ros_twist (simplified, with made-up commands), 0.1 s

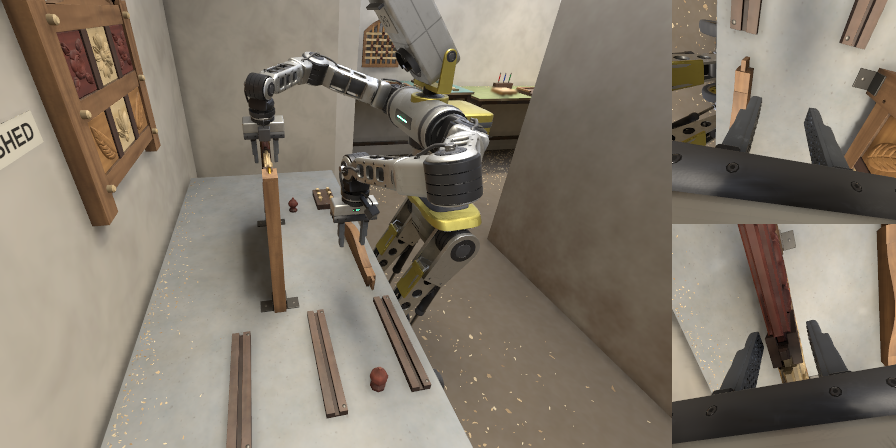R 500 -63 319, -1 -18 -98, -100 0 1, 46. L 299 205 181, 0 -1 -100, 100 0 0, 46. Base. Camera 509 930 695, -19 -83 -53, -98 21 3

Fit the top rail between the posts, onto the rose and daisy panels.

right_twist: {linear: {x: 0.000, y: 0.000, z: 0.000}, angular: {x: 0.00, y: 0.00, z: 0.00}}
right_gripper: {position: 0.046}
left_twist: {linear: {x: 0.000, y: 0.000, z: 0.000}, angular: {x: 0.00, y: 0.00, z: 0.00}}
left_gripper: {position: 0.046}
cmd_vel: {linear: {x: 0.000, y: 0.000}, angular: {z: 0.00}}
